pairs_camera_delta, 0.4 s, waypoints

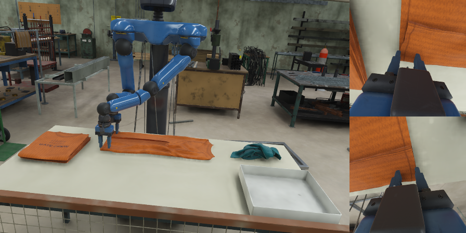R -406 98 1709, -7 94 35, -99 -9 5, 38. L -407 168 1511, -6 94 34, 100 8 -5, 38. Base. Camera 736, 6 -94 -35

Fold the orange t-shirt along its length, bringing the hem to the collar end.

R: position x=-1 y=+13 z=+5 rotation rx=-0.1 ry=+0.0 rz=+0.0 | L: position x=-1 y=+15 z=+6 rotation rx=-0.1 ry=+0.0 rz=+0.1 | base forward=+0 left=+0 turn_left=+0.0
